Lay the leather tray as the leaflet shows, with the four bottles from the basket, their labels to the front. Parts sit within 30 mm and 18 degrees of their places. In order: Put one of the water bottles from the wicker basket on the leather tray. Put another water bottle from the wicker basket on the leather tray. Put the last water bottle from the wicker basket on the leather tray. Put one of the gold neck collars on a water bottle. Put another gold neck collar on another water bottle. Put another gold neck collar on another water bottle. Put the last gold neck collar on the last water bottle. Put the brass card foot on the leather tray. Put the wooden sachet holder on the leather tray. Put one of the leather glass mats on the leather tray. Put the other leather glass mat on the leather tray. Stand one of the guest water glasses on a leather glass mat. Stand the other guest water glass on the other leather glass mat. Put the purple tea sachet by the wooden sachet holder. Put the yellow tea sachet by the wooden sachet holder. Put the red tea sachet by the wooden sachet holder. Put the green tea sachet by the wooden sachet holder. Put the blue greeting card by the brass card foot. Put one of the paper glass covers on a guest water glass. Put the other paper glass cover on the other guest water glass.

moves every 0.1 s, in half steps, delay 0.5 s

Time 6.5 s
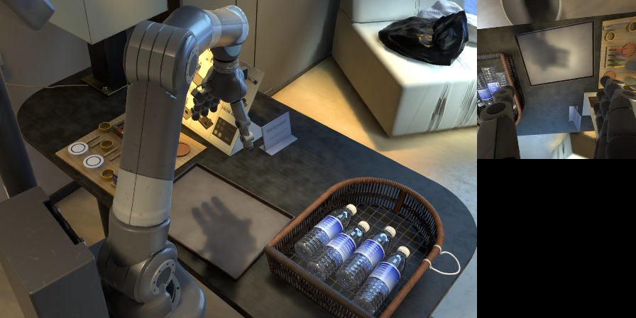C541 R491710519500600500437500578153t500408676i530590678m500590678r470590678e466608429

hold
Ri500503499r500503499
Ri500513494r500513494
Ri500520490r500520490
Ri500528483r500528483
Ri500522485r500522485
Ri500512491r500512491
Ri500506495r500506495
Ri500503497r500503497
Rt500501500m500499500
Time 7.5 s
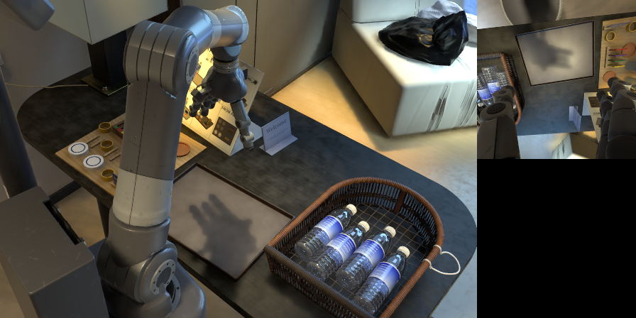C541 R491710519500600500437500578153t500408676i530610668m500590678r470610668e466608429

R504492499t500509500m500491500
R513482497501500502500t500512500m500488500
R535492496502498503500t500511499m500489499
R561514494503496508500t500509499m500490499
R581536491505496509500t500507500m500489500
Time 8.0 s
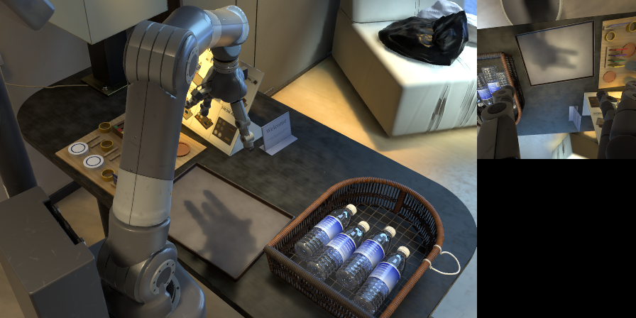C541 R491710519500600500437500578153t500407676i530623659m500590678r470623659e466608429

R591546490506496511500t500507500m500488500
R590550489506496511500t500507500m500488500
R593552489506496511500t500507500m500488500
R593552489505496509500t500508500m500488500
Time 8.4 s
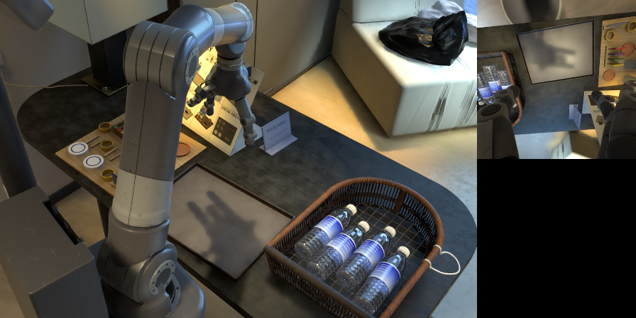C541 R496709518498600501436498577134t500420676i530621660m500577678r470621660e469608429

R593552489505496509500t500508499m500488500
R591554490506498511500t500509499m500488500
R591554490507498510500t500509500m500488500
R593554489506496508500t500509500m500488500
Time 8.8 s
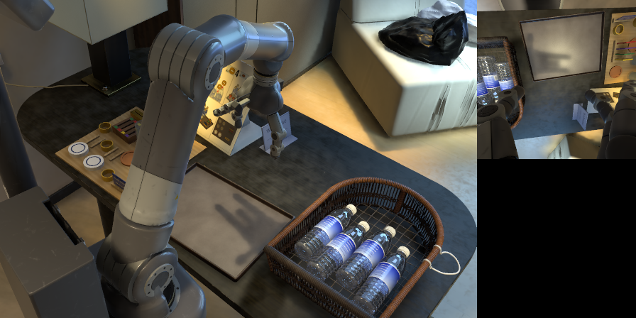C541 R516719516490599505434490574112t500428676i530621660m500563678r470621660e481613433

R590552489505496509500t500510500m500488500
R590554489505498509500t500510500m500488500
R591554490505498509500t500510500m500495500
R591552490505496509500t500512500m500495500
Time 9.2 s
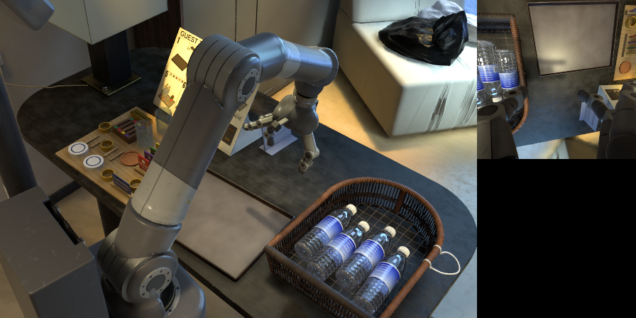C541 R533729514482598507433483572091t500436676i530621660m500550678r470621660e493620437

R591554490505496509500t500512500
R585554490505498509500t500512500
R581552491505498509500t500512500
R571548494505498506500t500503499i500503497m500493498r500503497
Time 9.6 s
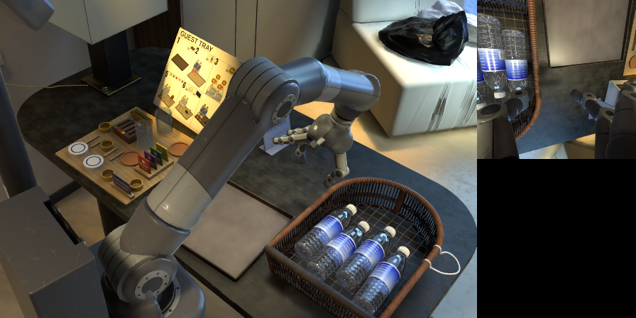C541 R556743511473596510433474570064t500447676i530621660m500534678r470621660e514637440

R559544495504500505500t500510497i500499500m500481494r500499500
R544534494502500503500t500503500i500504497m500497500r500504497
R530528497501500502500t500509499i500502498m500493499r500502498
R517518499t500500501i500507494m500511503r500507494
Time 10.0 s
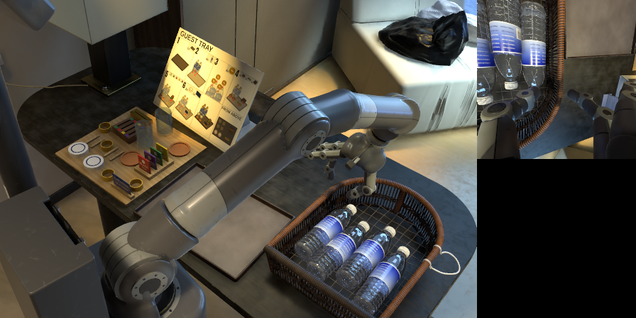C541 R575754509465593512434466567048t500460676i530621660m500531678r470621660e529659443

Rt500499501i500505496r500505496
R500500500500500500500
hold
Ri500501499r500501499
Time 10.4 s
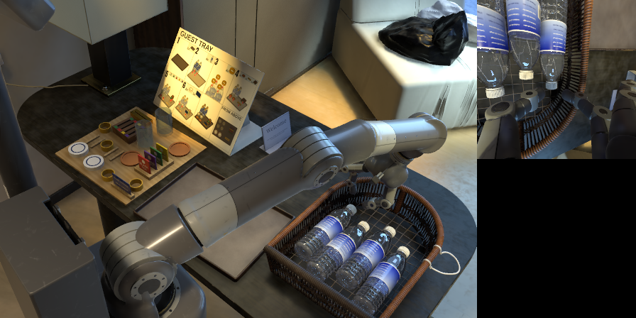C541 R586762508461591514435462566029t500467674i530618663m500519675r470618663e534674444

hold
R495508504
R488526507
R480542510
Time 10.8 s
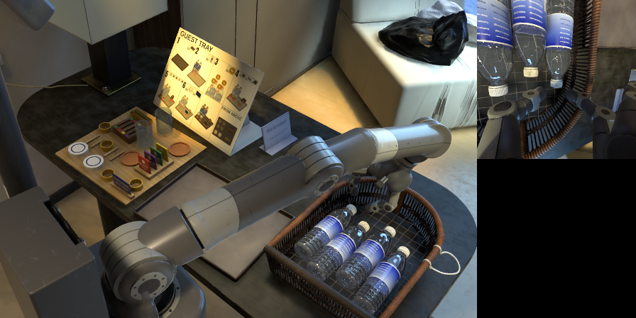C541 R588765508461591514435462565038t500468676i530623658m500529678r470623658e535679445

R477550510
R479546509
R484536505
R490520503
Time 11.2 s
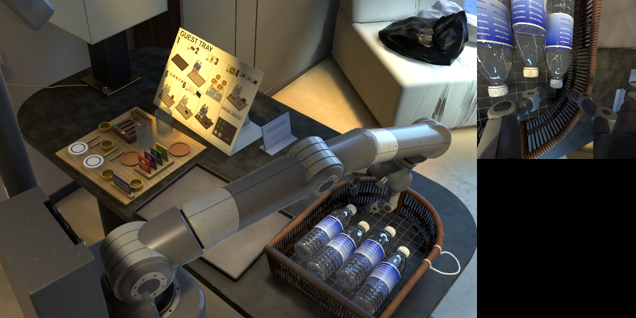C541 R588766508461591514435462565039t500468676i530624657m500530678r470624657e535680445

hold
Rm500502501
hold
Rt500501500m500501501
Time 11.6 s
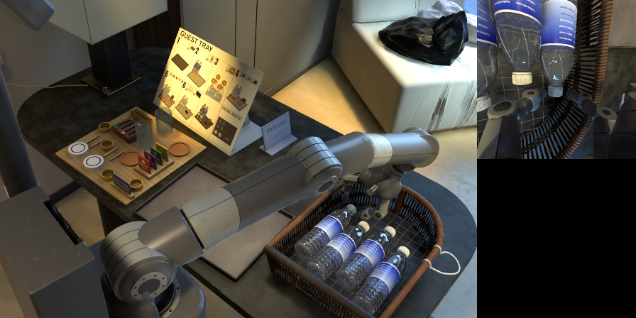C541 R584775510461591514435462565039t500468676i530624657m500530678r470624657e535680446

Rt500505500m500495500
hold
R500502500t500505500m500494500
Rt500499500m500495500
Rt500501500m500499500
Rt500503499i500498501m500495498r500498501
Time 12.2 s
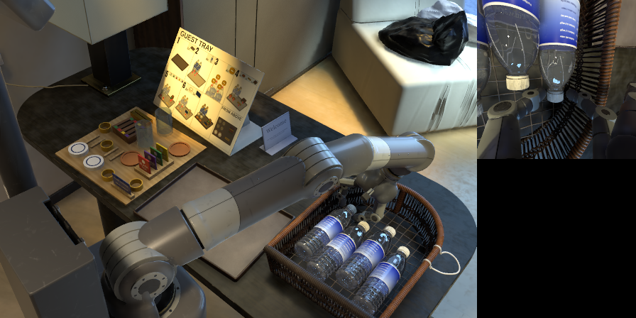C541 R582778510461591514435461565038t500468676i530624657m500529678r470624657e535680446

Rt500507498i500494505m500491496r500494505
Rt500509498i500493506m500488496r500493506
R500488500502498499500t500508498i500492506r500492506
R500470500503496498500t500508498i500492506r500492506
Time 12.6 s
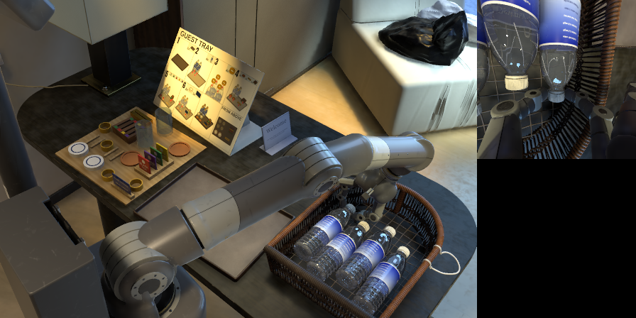C541 R582778511461591514435462565029t500472676i530624657m500524679r470624657e535681446

R498446497502492496500i500492506r500492506
R492430493504490495500i500492505r500492505
R485414487502486493500i500492505r500492505
R476402475503484490500i500492505r500492505
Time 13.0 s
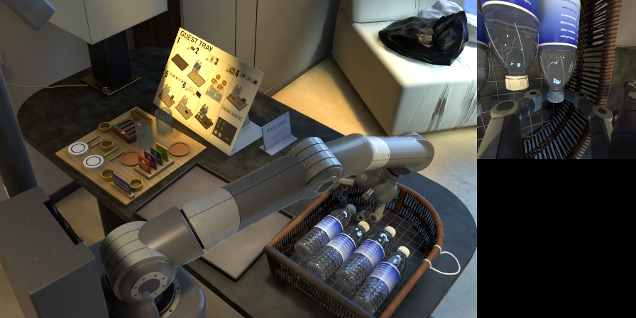C541 R582778510461591514435462565026t500473676i530619662m500522677r470619662e535680446

R466398466501484489500i500492505r500492505
R456402456500484487500i500492504r500492504
R445412449497484487500
R436422440496486485500
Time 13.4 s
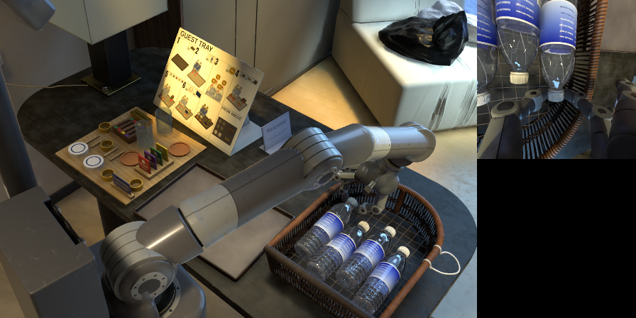C541 R581766509463592514429463560026t500473676i530608669m500522678r470608669e532666443

R432434434495488484500i500497501r500497501
R427446428495490484500
R428460429495492484500
R429474434493494485500
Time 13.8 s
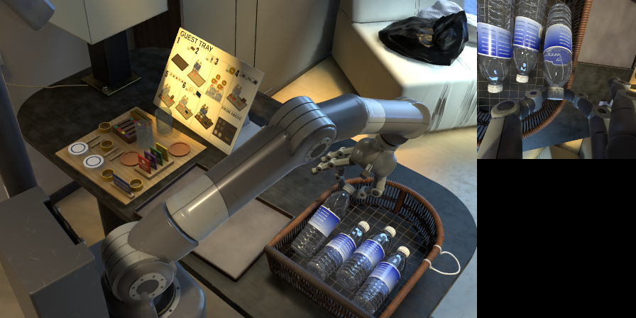C541 R573745501471595511419470550026t500473676i530599675m500522678r470599675e520640433

R438486442493496488500
R447494450494496489500
R458500462495498491500
R469504473496500495500
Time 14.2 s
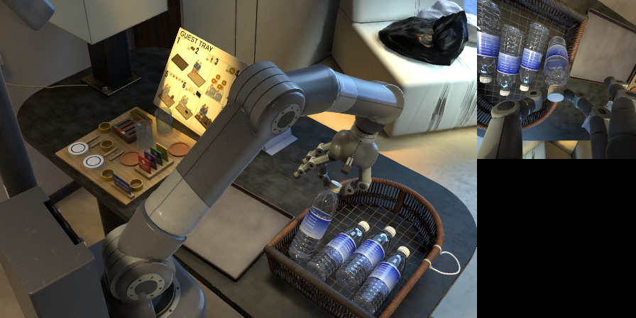C541 R558732487483598507412482544026t500473676i530595676m500522678r470595676e500619422

R483504485498500497500
R495502494
R499502498
hold
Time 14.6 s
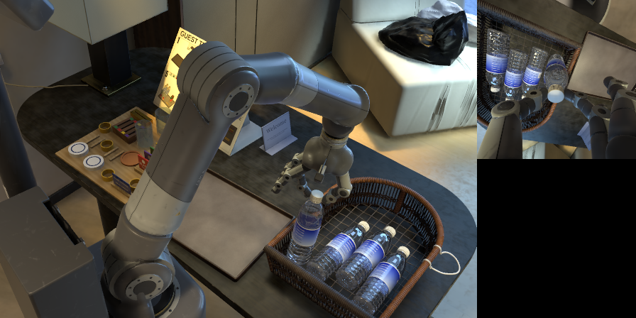C541 R545730474494600503409493541026t500473676i530595676m500522678r470595676e484609416

hold
R503496500t500511496m500484494
R503484500t500512496m500483494
R507468502t500513496m500482494
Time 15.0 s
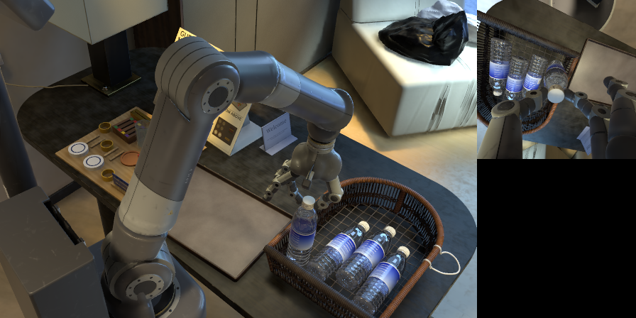C541 R542730471497600502409496542026t500473676i530595676m500522678r470595676e481608415

R511450504500502500500
R515436509500508500500
R518422514500514500500
R516414521500524500500
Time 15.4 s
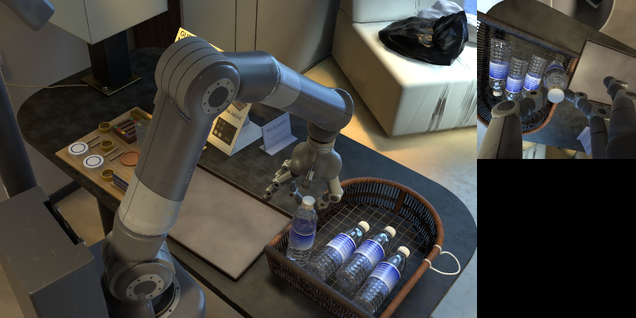C541 R542729471496600502409496542025t500473676i530595676m500522678r470595676e481608415

R512412529498536501500
R505420536498548501500
R499434544500560500500
R489450549500570500500
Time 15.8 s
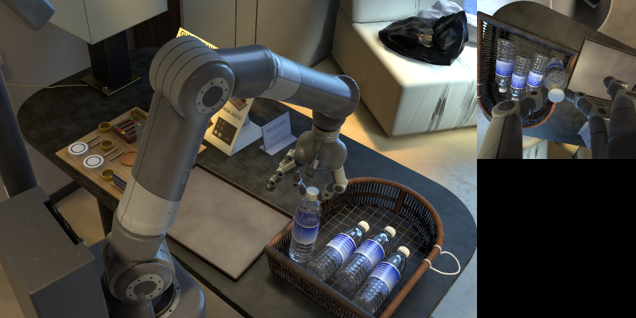C541 R544720473496600502410496544025t500474676i530595676m500522678r470595676e479607414

R479464554500576500500
R468480557500578500500
R461494555500576500500
R456502551500574500500
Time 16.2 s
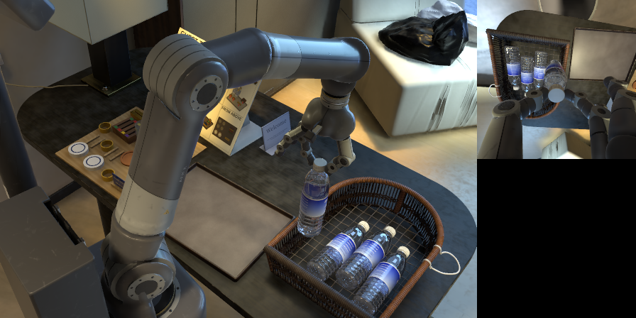C541 R547702479497600503425496566025t500474676i530595676m500522678r470595676e476607415

R450508553501572502500
R444514556503572500500
R437518559502570499500
R431520561500566500500
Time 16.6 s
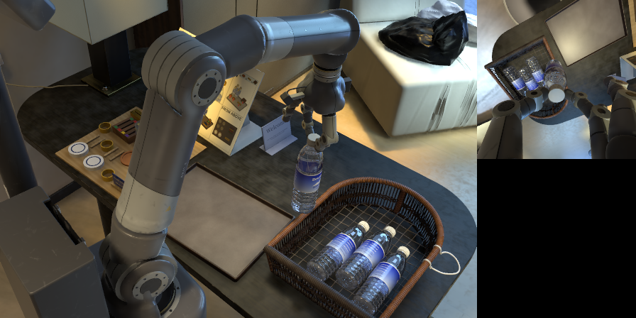C541 R541695492499600504480496598025t500474676i530595676m500522678r470595676e475607419

R424524561501562502500
R416528565503558500500
R409530565502552499500
R406530565500546500500
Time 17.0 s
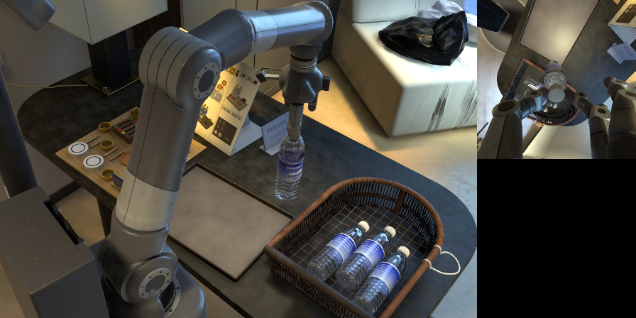C541 R530698504502600504535496594025t500474676i530595676m500522678r470595676e473608424

R408532564501540502500
R408534561503534500500
R411536561503532500500
R413540564501530502500
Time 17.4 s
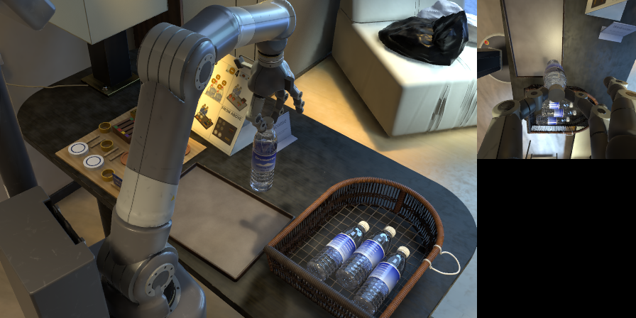C541 R515703517503600503570496572025t500474676i530595676m500522678r470595676e472609429

R419544562500528500500
R430546556502528499500
R441544548503524500500
R453542541503522500500
